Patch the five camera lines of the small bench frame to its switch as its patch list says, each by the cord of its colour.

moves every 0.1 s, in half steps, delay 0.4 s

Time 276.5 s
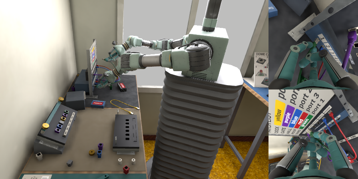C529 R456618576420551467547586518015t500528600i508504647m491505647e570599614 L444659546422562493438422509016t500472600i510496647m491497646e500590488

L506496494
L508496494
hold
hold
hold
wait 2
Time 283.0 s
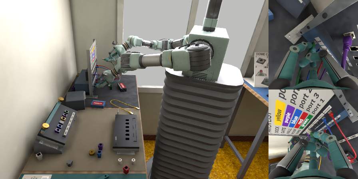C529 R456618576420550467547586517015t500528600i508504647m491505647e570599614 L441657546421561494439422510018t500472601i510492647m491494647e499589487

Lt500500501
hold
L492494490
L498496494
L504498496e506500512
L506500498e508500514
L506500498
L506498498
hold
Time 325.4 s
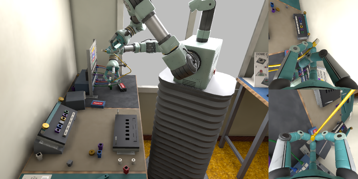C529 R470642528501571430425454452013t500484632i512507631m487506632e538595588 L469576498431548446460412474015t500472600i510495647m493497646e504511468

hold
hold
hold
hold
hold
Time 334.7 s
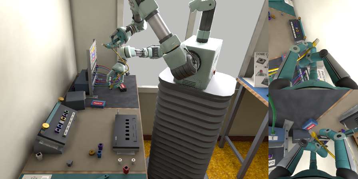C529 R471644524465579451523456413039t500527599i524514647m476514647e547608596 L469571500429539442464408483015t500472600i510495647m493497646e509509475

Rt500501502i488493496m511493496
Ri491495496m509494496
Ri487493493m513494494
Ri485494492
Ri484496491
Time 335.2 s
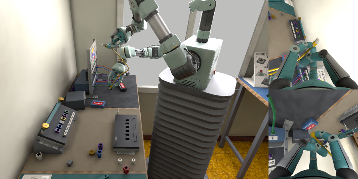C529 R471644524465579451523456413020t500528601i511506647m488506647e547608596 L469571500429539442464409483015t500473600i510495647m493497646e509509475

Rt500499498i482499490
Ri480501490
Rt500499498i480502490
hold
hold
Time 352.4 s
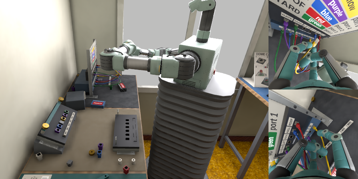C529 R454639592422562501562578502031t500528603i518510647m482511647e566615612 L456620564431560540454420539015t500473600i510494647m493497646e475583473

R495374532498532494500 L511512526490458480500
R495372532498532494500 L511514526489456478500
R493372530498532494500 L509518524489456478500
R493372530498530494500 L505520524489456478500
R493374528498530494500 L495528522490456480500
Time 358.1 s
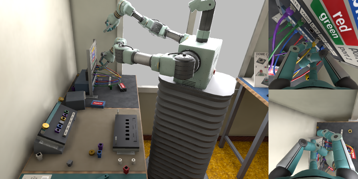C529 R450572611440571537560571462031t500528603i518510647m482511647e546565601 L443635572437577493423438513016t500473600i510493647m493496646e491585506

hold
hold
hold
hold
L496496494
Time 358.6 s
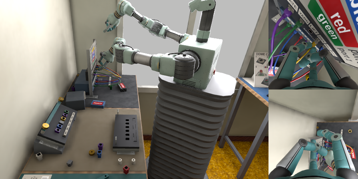C529 R450572611440571537560571462031t500528603i518510647m482511647e546565601 L442635572438578492422439515016t500473600i510493647m493496646e491585506

L492494494
L492492494500502500500
hold
hold
hold
hold
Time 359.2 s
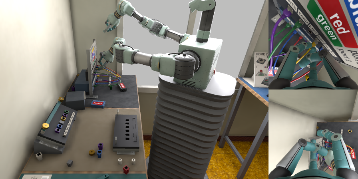C529 R450572611440571537560571462031t500528603i518510647m482511647e546565601 L441635572438578492422439515016t500473600i510492647m493495646e491585507

L492496490500502500500
L488494486500506498500
hold
L488494488
hold
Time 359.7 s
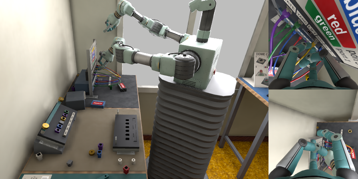C529 R450572611440571537560571462031t500528603i518510647m482511647e546565601 L441634572438578493422439515017t500472600i509491647m493495647e491585506

L492496490500500502500
hold
hold
hold
L488496490
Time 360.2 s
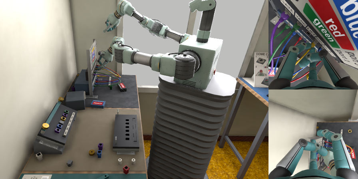C529 R450572611440571537560571462031t500528603i518510647m482511647e546565601 L440634572439579495422440518018t500473600i509490648m493493647e490584505

L484494490
L482494490500498500500
L484494490
hold
hold
hold
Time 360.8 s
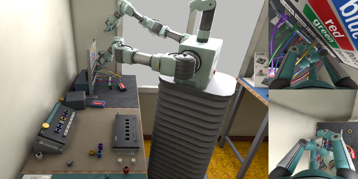C529 R450572611440571537560571462031t500528603i518510647m482511647e546565601 L440634571439579495422440518019t500472600i509489648m492492647e490584505

L484496488500500502500
L482496486
L480496486
hold
hold
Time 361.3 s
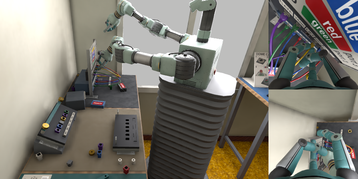C529 R450572611440571537560571462031t500528603i518510647m482511647e546565600 L440633572439579495421441518021t500473600i509488648m492491647e490584505

Lt500499501
Lt500499502m513506493
Lt500499503i487508493
Lt500500502
Lm515507493
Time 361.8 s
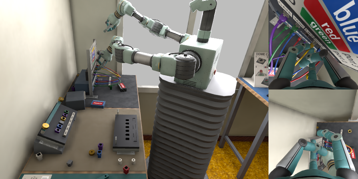C529 R451572611440571537560571462031t500528603i518510647m482511647e546565600 L439633572440580496421441518022t500472600i509486648m492489647e490584505

Lt500500498i488510493m515508492
L484498486502500504500
L480496484
hold
L480496486502498504500
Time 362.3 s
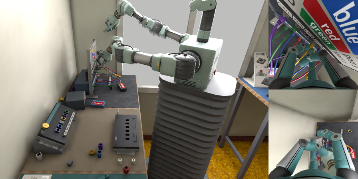C529 R450572611440571537560571462031t500528603i518510647m482511647e546565600 L439633571440580496421441518025t500472603i508485648m491488648e490584505

L480498486
hold
hold
hold
L496498490
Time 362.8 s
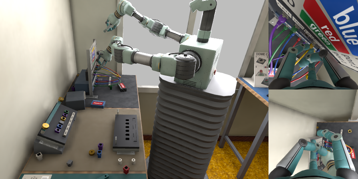C529 R451572611440571537560571462031t500528603i518510647m482511647e546565600 L439633571439579497422441518026t500471601i508484648m491487648e489584504

L502500492
L510502494
L514502496
L512500496
hold
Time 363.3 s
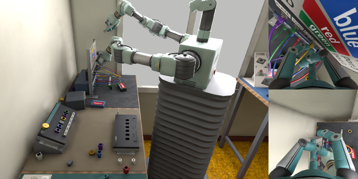C529 R450572611440571537560571462031t500528603i518510647m482511647e546565600 L438633571439579497422440517025t500472601i508485648m491488648e489584503

Lt500500502
Li487505493m513504493
Lt500501499
Li487505493m512504494
Li487505493
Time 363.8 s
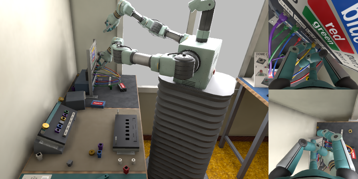C529 R450572611440571537560571462031t500528603i518510647m482511647e546565601 L439634571438578497422439517019t500472601i509491647m491493647e489585503

Li505497500m495497500
Li507496499m493495499
Li507495499
Lt500499501i508495500m493495499
Lt500499502i504499501m495497501
Li502501501m497499501
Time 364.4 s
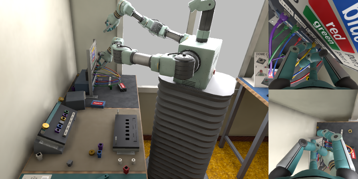C529 R450572611440571537560571462031t500528603i518510647m482511647e546565601 L439634571438578497422439517018t500472600i509492647m490495647e489585503

L504498498i500502500
Li500502500m499500501
hold
hold
hold
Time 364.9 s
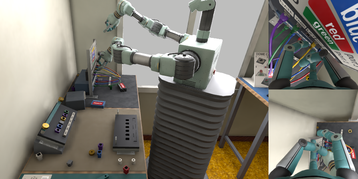C529 R450572611440571537560571462031t500528603i518510647m482511647e546565601 L439634571438578497422439517031t500471602i518488647m483489646e489585503

hold
L504498498
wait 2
R506498486 L516484498
R507498478 L528468497
R509498470 L544446497
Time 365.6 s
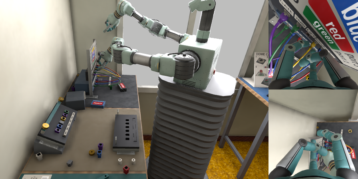C529 R450572611440571537560571462031t500528603i518510647m482511647e546565601 L440634571438578497422439517030t500471602i518489647m483490646e489585503

R509496470 L554432493500498500500
R507496476 L566426482500496500500
L571426470500494500500e492442488
L577434450500490500500e485438476
L578444434500486500500
L578452418498482498500
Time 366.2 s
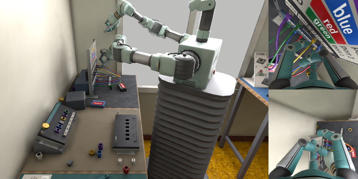C529 R451572607440571537560571462031t500528603i518510647m482511647e546565601 L445629571438578497422439517031t500472602i518489647m482490647e488581503

L578458408498480498500
L576464404498478498500
L576464402500478500500
L576466402500476500500
L576466402500476500500
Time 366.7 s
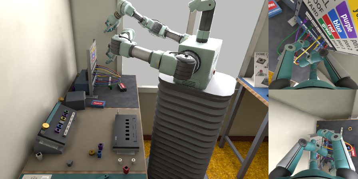C529 R451572606440571537560571462031t500528603i518510647m482511647e546565600 L459616563438578493422439512031t500471602i518489647m482489647e485569497

L574466406498478498500
L570468412498480498500
L558474427498482498500
L545480443e512460482
L527488463e506482490
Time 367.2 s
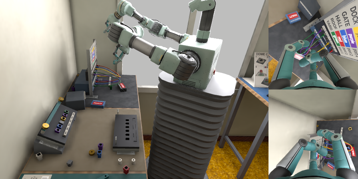C529 R451572606440571537560571462031t500528603i518510647m482511647e546565600 L473610545439578485421439501031t500471602i518489647m482489647e485550489

L514492482500496498500e500498494
Le498504500
L504496498500498500500
hold
hold
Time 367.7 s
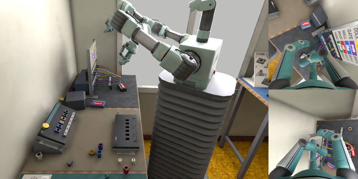C529 R451572606440571537560571462031t500528603i518510647m482511647e546565600 L483606532442578479421439493031t500471602i518489647m482489647e489537484

L502498498
hold
hold
L500498498
L500498498
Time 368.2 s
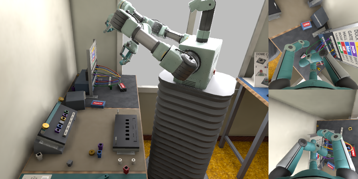C529 R451572606440571537560571462031t500528603i518510647m482511647e546565600 L484605531442578478421439492031t500472602i518489647m482489647e489537484

hold
hold
Lt500501501
Lt500509517i508496503m492496503
Lt500537540i524487505m477487505
Lt500580546i541477503m459476503
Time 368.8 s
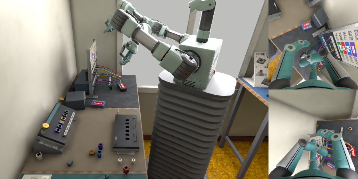C529 R451572606440571537560571462031t500528603i518510647m482511647e546565600 L484605531442578478421439492031t500471602i518489647m482489647e489537484

Lt500594527i542476498m458476498
Lt500566507i529483495
Lt500532496i517490495m483490495
Lt500513496
Lt500509497
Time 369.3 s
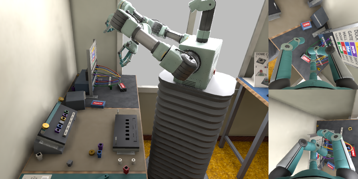C529 R451572606440571537560571462031t500528603i518510647m482511647e546565600 L484605531442578478421439492049t500507642i539478652m461478652e489537484

hold
Lt500504499
hold
Rt500500501
Rt500491516i507505503m493504503
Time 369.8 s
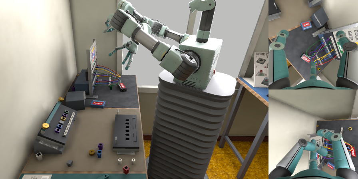C529 R451572606440571537560571462031t500528603i518510647m482511647e546565600 L484605531442578478421439492142t500578647i570460647m430459647e489537484

Rt500460542i523514505m475514506
Rt500419546i535520503m461523503
Rt500405526i539522499m463522499
Rt500435506i533519495m470517495
Rt500468496i521512495m481511495
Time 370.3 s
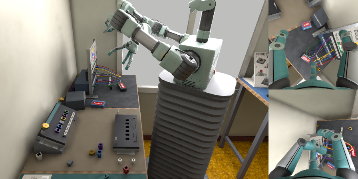C529 R451572606440571537560571462033t500524612i522513649m478513648e546565600 L484605531442578478421439492142t500583646i571460647m429459647e489537484

Rt500487496
Rt500491497
Rt500493497
Rt500496499
Rt500499500
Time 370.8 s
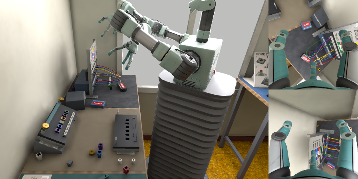C529 R451572606440571537560571462139t500425649i569540648m432540648e546565600 L484605531442578478421439492142t500583646i571460647m429459647e489537484

hold
Rt500501500
Rt500501500
hold
hold
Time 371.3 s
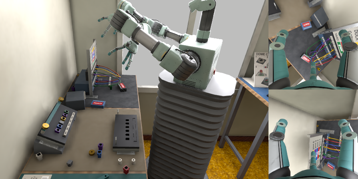C529 R451572606440571537560571462142t500417647i571541647m429541647e546565600 L484605531442578478421439492142t500583646i571460647m429459647e489537484

hold
hold
hold
hold
hold
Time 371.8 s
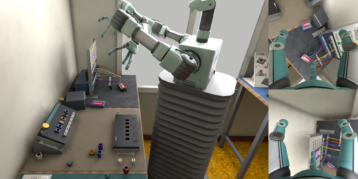C529 R451572606440571537560571462142t500418647i571541647m429541647e546565600 L484605531442578478421439492142t500583646i571460647m429459647e489537484

done
